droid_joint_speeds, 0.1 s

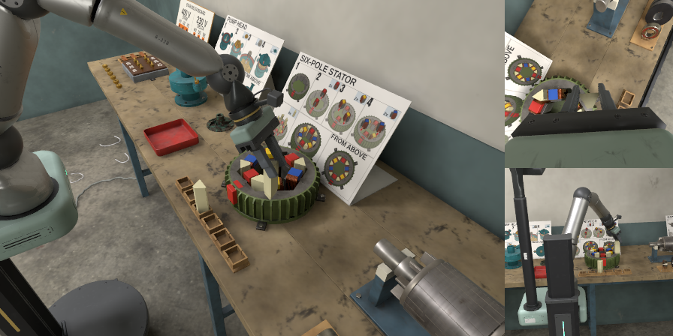R joints 35 29 7 96 -35 33 56, 561 -365 191, 26 -45 -86, -87 -50 0, 35. Torso joints 489. Camera 222 -854 656, 39 68 -62, 86 -52 -3

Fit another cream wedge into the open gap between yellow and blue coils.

[-0.68, 0.51, -0.39, -1.00, 0.10, 1.09, 1.25, 1.00, 0.000]
